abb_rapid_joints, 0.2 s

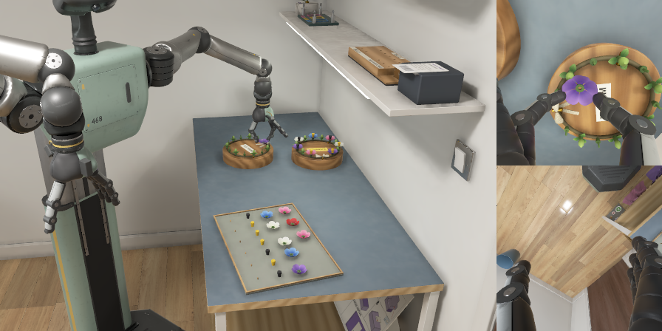R joints -16 135 26 124 -66 37 59, 420 -324 393, 0 0 -100, 0 100 0, 126, tips 0 -75 145, 23 74 147, 0 74 147, -23 74 147. L joints 79 115 -109 78 -62 10 112, 119 763 104, 0 0 -100, -55 -84 0, 34, tips 0 27 145, 23 -99 132, 0 -25 146, -23 -99 132. Torso joints 830. Base. Camera 1249 -820 944, -54 71 -45, 80 60 -1
T_ROB_R: MoveAbsJ [-15.7,134.9,26.2,123.9,-65.6,36.7,58.9], vmax, fine, tool0;
T_ROB_R: g_MoveTo 126.1;
T_ROB_R: Set_thumb [0.0,-75.3,145.1];
T_ROB_R: Set_index [23.0,73.6,146.7];
T_ROB_R: Set_middle [0.0,73.6,146.7];
T_ROB_R: Set_ring [-23.0,73.6,146.7];
T_ROB_L: MoveAbsJ [79.3,114.7,-109.2,78.0,-62.1,10.3,111.8], vmax, fine, tool0;
T_ROB_L: g_MoveTo 34.3;
T_ROB_L: Set_thumb [0.0,27.0,144.8];
T_ROB_L: Set_index [23.0,-99.1,132.3];
T_ROB_L: Set_middle [0.0,-25.1,146.4];
T_ROB_L: Set_ring [-23.0,-98.6,131.9];
Set_torso [830.1];
Set_base [0.0,0.0,0.0];

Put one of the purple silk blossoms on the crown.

T_ROB_L: MoveAbsJ [78.5,114.6,-111.1,69.2,-60.9,14.8,110.0], vmax, fine, tool0;
T_ROB_L: g_MoveTo 31.5;
T_ROB_L: Set_thumb [0.0,25.9,144.4];
T_ROB_L: Set_index [23.0,-99.0,132.3];
T_ROB_L: Set_middle [0.0,-23.5,145.9];
T_ROB_L: Set_ring [-23.0,-99.3,131.3];
